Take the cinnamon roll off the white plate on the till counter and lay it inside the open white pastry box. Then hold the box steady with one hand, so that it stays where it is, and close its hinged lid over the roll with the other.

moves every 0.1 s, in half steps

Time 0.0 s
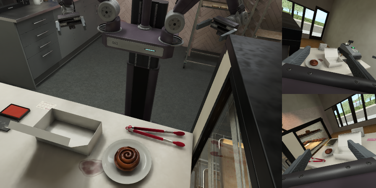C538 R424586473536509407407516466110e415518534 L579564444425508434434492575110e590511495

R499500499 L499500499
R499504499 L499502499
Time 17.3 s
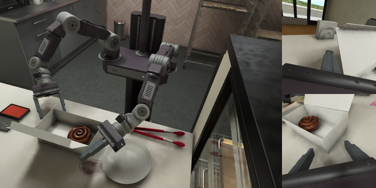C538 R411663403540557429413501451092e417580484 L460646337426528439437500578000e530602434

hold
R504498502
R506496503
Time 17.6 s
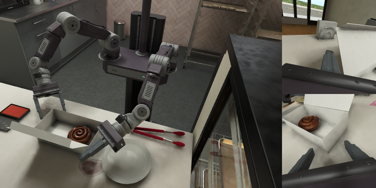C538 R411663403540557429413501451092e417580484 L460646337426528439437500578000e530602434

L503498503
hold
hold
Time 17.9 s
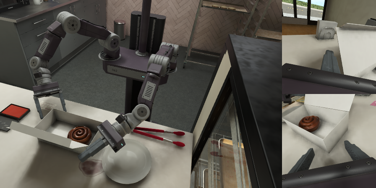C538 R412663403540557429413501451092e418580484 L460646337426528439437500578000e530602434

R506500495
R513502488
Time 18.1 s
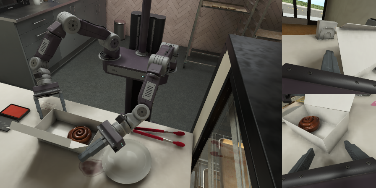C538 R412663402540557429413501451092e418580483 L460646337426528439437500578000e530602434

R519504480500502500500
R521506478500502500493 L501498501
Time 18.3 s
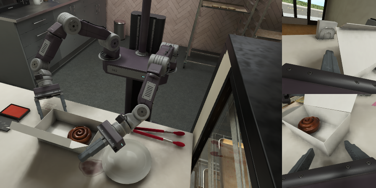C538 R414664399540557428412501452092e419580482 L460646337426528439437500577000e530602434

R521504481500502500500 L490504498
R516504485500502500486 L479510495
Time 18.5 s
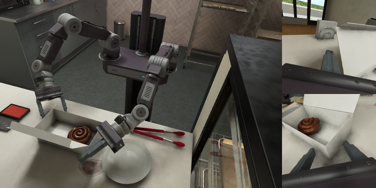C538 R416664397540557428412501452078e420581481 L459647336426528439437500578000e530604434

R509502492 L469512493500502500500
L469508493500504500500
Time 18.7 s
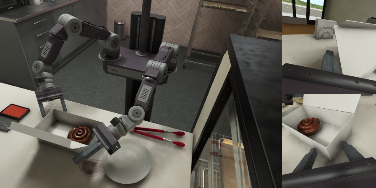C538 R417665397539557428412501452078e420581480 L455648335425528440438500578000e528610434

R503500500 L480488502503506497500
L495466512505510493500
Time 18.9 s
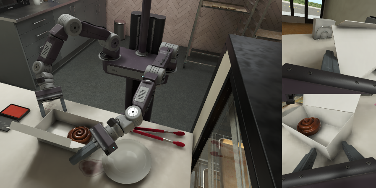C538 R417665396539557428412501452078e420581480 L453646335424530443440500580000e527617434

L503452521508512490500e506494497
L507452529509512489500e506486495
